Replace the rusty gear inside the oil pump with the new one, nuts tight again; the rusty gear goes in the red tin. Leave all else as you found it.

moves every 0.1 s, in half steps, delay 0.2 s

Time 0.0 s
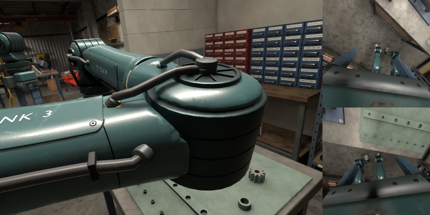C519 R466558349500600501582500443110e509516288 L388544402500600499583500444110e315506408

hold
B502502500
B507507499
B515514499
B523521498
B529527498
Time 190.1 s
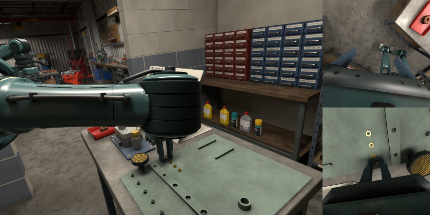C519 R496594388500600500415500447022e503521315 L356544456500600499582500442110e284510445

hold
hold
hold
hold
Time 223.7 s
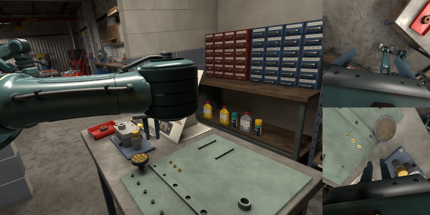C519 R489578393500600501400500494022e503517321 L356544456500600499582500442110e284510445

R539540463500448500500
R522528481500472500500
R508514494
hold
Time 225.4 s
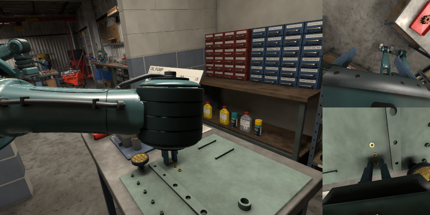C519 R500594383500600501415500447016e503522310 L356544456500600499582500442110e284510445

hold
hold
R500492500
R498480502500494500500
R490462512500474500500
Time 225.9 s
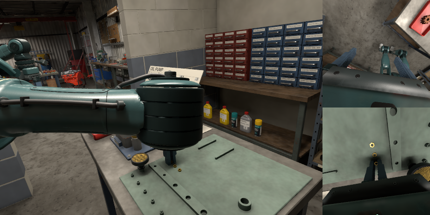C519 R500594383500600501415500447009e503522309 L356544456500600499582500442110e284510445

R481454524500450500500e504478520
R469452541500418500500e505480540 Le500498500
R461456551500396500500
R455458555500384500500
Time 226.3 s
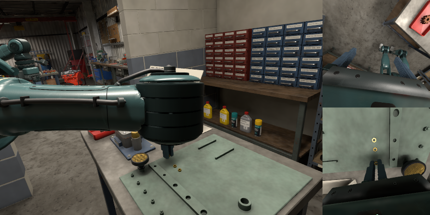C519 R498588386500600501427500432009e503519311 L356544456500600499582500442110e284510445

R455460555500380498500
R455460557500380500500
R455462557500382500500e494484566
R455466557500382500500e492482566
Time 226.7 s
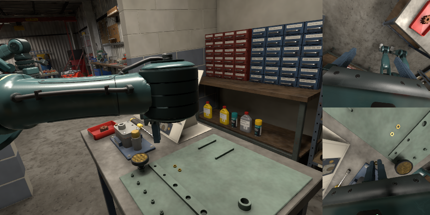C519 R489579397500600500498500400009e503517323 L356544456500600499582500442110e284510445

R453472557500382500500e488486564
R453480559500382500500e484492566
R453488559500386500500e480494568
R457496555500398500500e478496565
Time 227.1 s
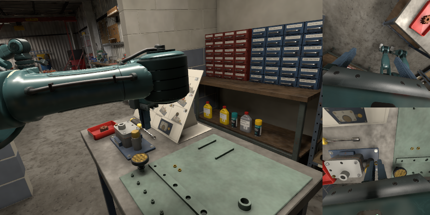C519 R479572409500600500575500434009e501514336 L356544456500600499582500442110e284509445

R465502547502414500500
R479510531502444500500
R490512514500472500500
R496510504500490500500
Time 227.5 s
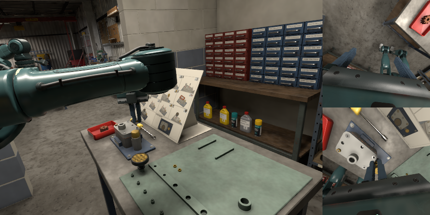C519 R470570420500600500600500501009e497513349 L356544456500600499582500442110e284509445

hold
hold
hold
hold
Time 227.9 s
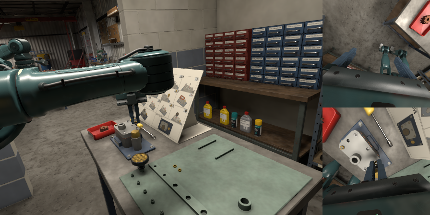C519 R469572422500600501599500514009e496514351 L356544456500600499582500442110e284509445

R500504496
R502508494
R504516494
R504518494
R502518494
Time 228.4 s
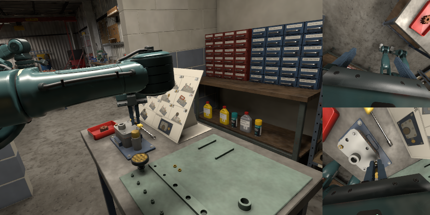C519 R469573421500600501599500514009e496514351 L356544456500600499582500442110e284509445

R502514498
R500510500
R500506500500508500500
R500502500500550500500
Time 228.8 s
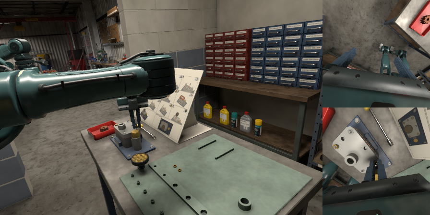C519 R470577420500600501599500514009e497516350 L356544456500600499582500442110e284509445

R500502500500594500500
R500502500500618500500
R502502500500624500500
R502502500500624500500
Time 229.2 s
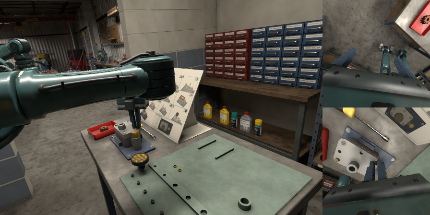C519 R470577420500600501595500470009e497517350 L356544456500600499582500442110e284509445

R502502500500624500500e500500500
R502502498500624500500
R502502498500624500500
R502502498500624500500
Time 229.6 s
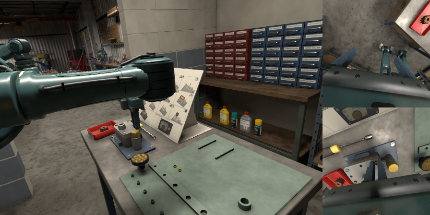C519 R469577420500600500536501407009e497517350 L356544456500600499582500442110e284509445

R502502498500624500500
R502502498500624500500
R502502498498624500500e500498500
R502502498498624500500
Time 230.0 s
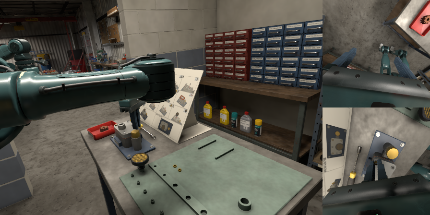C519 R469577421500600501449501414009e497518350 L356544456500600499582500442110e284509445

R502502498498624500500
R502502498500624500500
R502502498500624498500
R502502498498624498500
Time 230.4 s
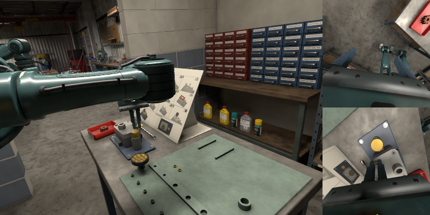C519 R470577421500600501401500486009e497518350 L356544456500600499582500442110e284509445

R502502498498624500500
R502502498500624500500e502498496
R502502498500624500500
R502502498500624500500
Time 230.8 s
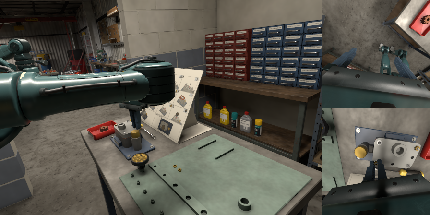C519 R470577421500600501427500569009e497519350 L356544456500600499582500442110e284509445

R502502498500620500500
R502502498500608500500
R502502498498588500500
R502502498498552500500
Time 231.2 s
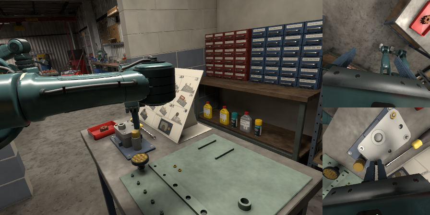C519 R470577420500600501506499600009e497519349 L356544456500600499582500442110e284509445

hold
hold
hold
R502502500500500500510
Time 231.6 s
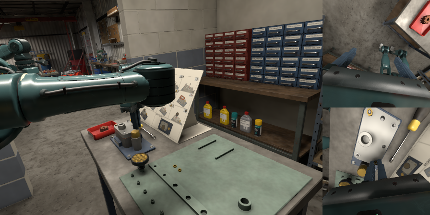C519 R470577420500600501537500593009e497520350 L356544456500600499582500442110e284509445

R502502500500500500508
hold
hold
R498500500500472500500
R498500500500424500500
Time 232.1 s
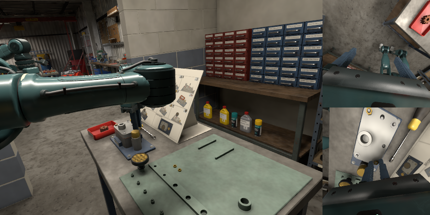C519 R470577420500600500538500593017e497520349 L356544456500600499582500442110e284509445

R498500500500390500500
R500500500500378500500
R500500500500376500500e500490502
R500498500500376500500
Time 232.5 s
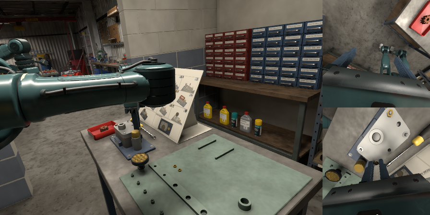C519 R470577420500600500493500600017e497520349 L356544456500600499582500442110e284509445

R500498500500376500500
R500500500500376500500
R500500500500376500500
R500500500500376500500
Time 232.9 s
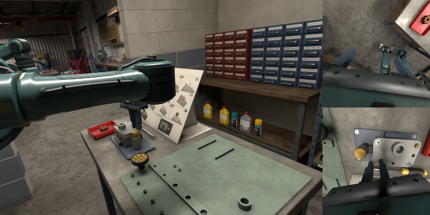C519 R470577420500600500417500556017e497519350 L356544456500600499582500442110e284509445

R500498500500376500500
R500500500500376500500e500488502
R500500500500376500500
R500500502500376500500
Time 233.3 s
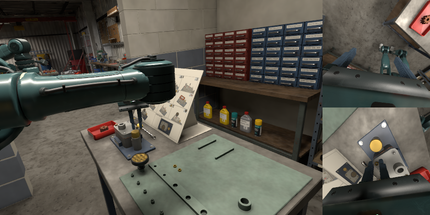C519 R470577420500600500404500471017e497519350 L356544456500600499582500442110e284509445

R498498500500376500500
R500500500500378500500
R500500500500376500500
R500500500498376500500
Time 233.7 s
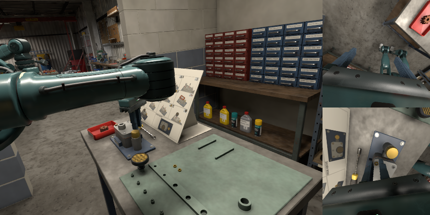C519 R470577420500600501464501407017e497517350 L356544456500600499582500442110e284510445

R500500500498376500500
R500500500500376500500
R500498500500376500500e500492500
R500498500500376500500
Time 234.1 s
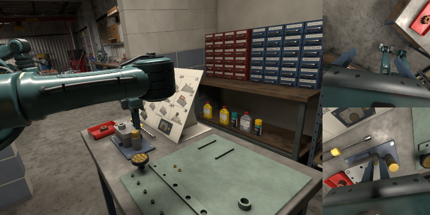C519 R470577420500600500550500413017e497517350 L356544456500600499582500442110e284510445

R500500502500386500500
R500502500500400500500
R500500500500430500500
R500498500500466500500
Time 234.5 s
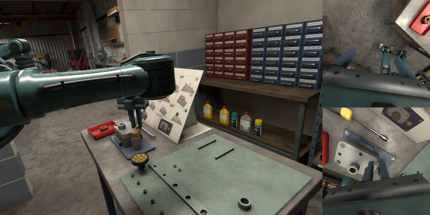C519 R470577420500600501598500483017e497516350 L356544456500600499582500442110e284509445

hold
R500500500
hold
R500500500500500500483
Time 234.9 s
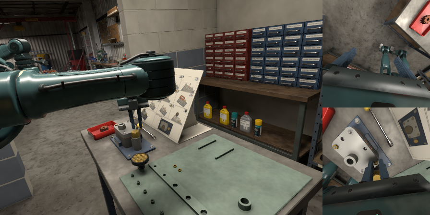C519 R470577421500600501599500515017e497516350 L356544456500600499582500442110e284509445

hold
R500500500
hold
R500500500500528500500
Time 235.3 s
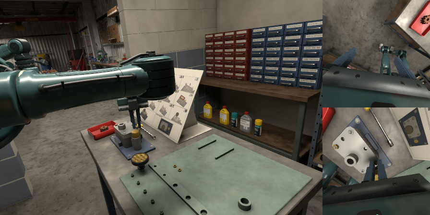C519 R470577421500600501599500515009e497517350 L356544456500600499582500442110e284509445

R500500500500576500500
R500500500500610500500
R500500500500622500500e500498500
R500500500500624500500
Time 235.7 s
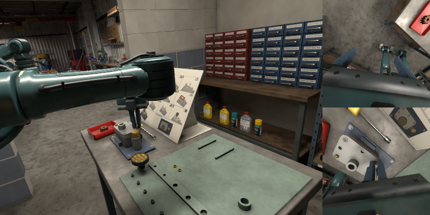C519 R470577421500600501598500480009e497517350 L356544456500600499582500442110e284509445

R500500500500624500500
R500500500500624500500
R500500500500624500500
R500500500500624500500
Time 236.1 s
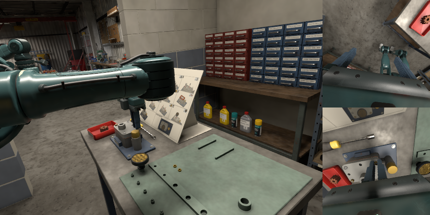C519 R470577421500600500546500411009e497517350 L356544456500600499582500442110e284509445

R500500500500624500500e500500500
R500500500500624500500
R500500500500622500500
R500500500500622500500
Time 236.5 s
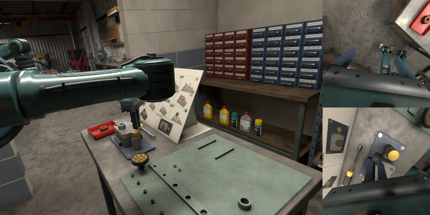C519 R470577420500600500459500409009e497518350 L356544456500600499582500442110e284509445

R500500500500624498500
R500500500500626498500e500500500
R500500500500624498500
R500500500502624500500
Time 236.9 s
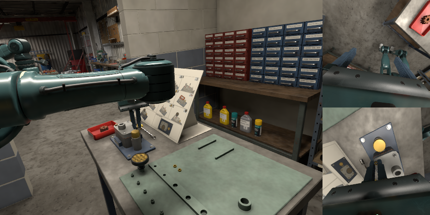C519 R470577420500600500403500475009e497518350 L356544456500600499582500442110e284509445

R500502500502624500500
R500502500500624500500e500500500
R500502500500624500500
R500502500500624500500
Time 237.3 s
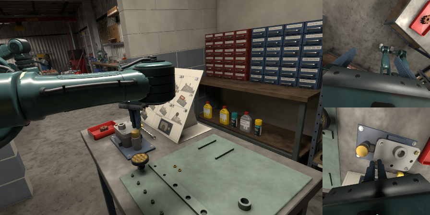C519 R470577420500600501420500560009e497519350 L356544456500600499582500442110e284509445

R500502500500624500500
R500502500500614500500
R500502500500598500500
R500502500500570500510
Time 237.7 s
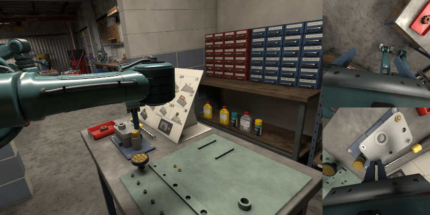C519 R470577421500600501497499600009e497519350 L356544456500600499582500442110e284509445

R500502500500534500508
hold
hold
R500498500500472500500
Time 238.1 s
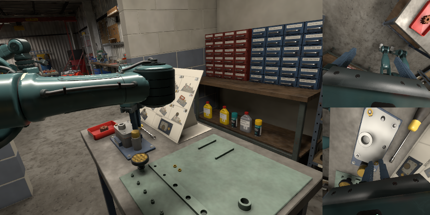C519 R470577420500600500537500593017e497520350 L356544456500600499582500442110e284509445

R500498500500426500500
R500500500500390500500e500492502
R500500500500378500500
R500500500500376500500
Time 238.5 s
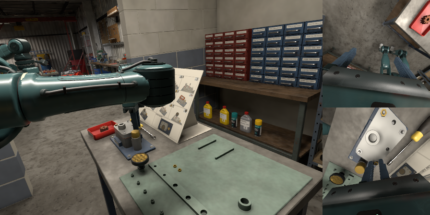C519 R470577420500600500504500600017e497520350 L356544456500600499582500442110e284509445

R500500500500376500500
R500500500500376500500
R500500500500376500500
R500500500500376500500e500490502
